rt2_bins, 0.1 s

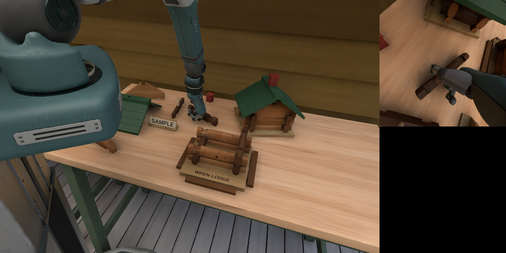R 443 374 832, -35 49 -80, 45 -66 -60, 0, tips 74 74 85, 22 52 78, 6 33 82. Base. Camera 132 -428 1375, 30 76 -57, 93 -35 2

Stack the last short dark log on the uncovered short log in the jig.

0 128 128 128 128 128 128 255 128 128 128 128 128 128 128 128 128 128 128 128
